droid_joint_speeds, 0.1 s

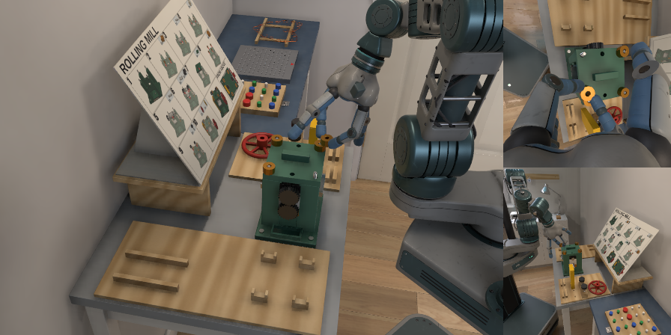R joints -43 81 -18 140 -51 61 16, 391 150 210, 8 42 -90, 99 -16 2, 20, tips 0 -19 157, 97 0 156, 0 20 157, -98 0 156. Torso joints 589. Base. Camera -187 835 849, 60 -49 -63, -63 -77 0

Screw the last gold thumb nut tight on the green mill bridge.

[-0.92, 0.40, 0.26, -0.02, 0.30, -0.30, -0.07, 0.96, 0.000, 0.000, 0.000, 0.000, 0.000, 0.000, 0.000, 0.000, 0.000, 0.000, 0.000, 0.000, -0.001, 0.000, 0.000, 0.00]
